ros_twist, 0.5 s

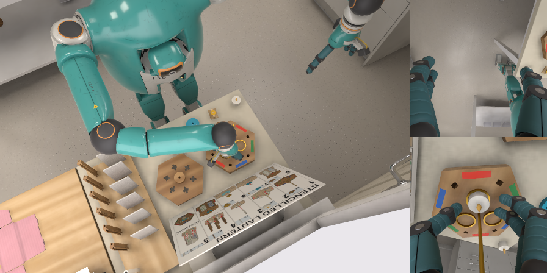R 464 42 904, -9 12 -99, -87 -49 2, 53, tips 0 -34 145, 12 39 147, -12 33 147. L 416 432 1107, 0 0 -100, 0 -100 0, 126, tips 0 75 145, 12 -74 147, -12 -74 147. Base. Camera 733 -149 1885, -33 15 -93, 47 88 -3

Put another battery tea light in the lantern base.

right_twist: {linear: {x: -0.158, y: -0.070, z: 0.075}, angular: {x: 0.02, y: 0.00, z: 0.53}}
right_gripper: {position: 0.050}
right_thumb: {thumb_x: 0.000, thumb_y: 0.000, thumb_z: 0.000}
right_index: {index_x: 0.000, index_y: -0.012, index_z: -0.002}
right_middle: {middle_x: 0.000, middle_y: 0.000, middle_z: 0.000}
left_twist: {linear: {x: 0.000, y: 0.000, z: 0.000}, angular: {x: 0.00, y: 0.00, z: 0.00}}
left_gripper: {position: 0.126}
left_thumb: {thumb_x: 0.000, thumb_y: 0.000, thumb_z: 0.000}
left_index: {index_x: 0.000, index_y: 0.000, index_z: 0.000}
left_middle: {middle_x: 0.000, middle_y: 0.000, middle_z: 0.000}
cmd_vel: {linear: {x: 0.000, y: 0.000}, angular: {z: 0.000}}
